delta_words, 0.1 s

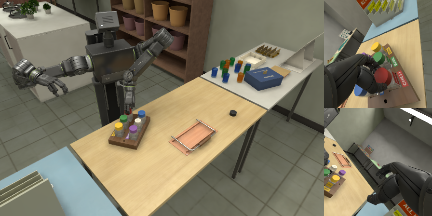R -470 616 894, 47 87 -18, 81 -50 -31, 55, tips 12 6 104, 20 73 105, 5 73 105, -8 34 55, -18 33 50. L -188 861 1082, 1 100 0, 3 0 100, 36, tips 12 -14 105, 20 -64 105, 4 -62 105, -8 -33 51, -18 -33 45. Base. Camera 970, 1 61 79, 100 -2 0

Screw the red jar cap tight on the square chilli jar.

R right 0 close 1t500500500i500500500m500501500r500500499l500500500 L left 1 cw 27 close 14t500491499i499506499m501506499r500500499l500500499 B500500500
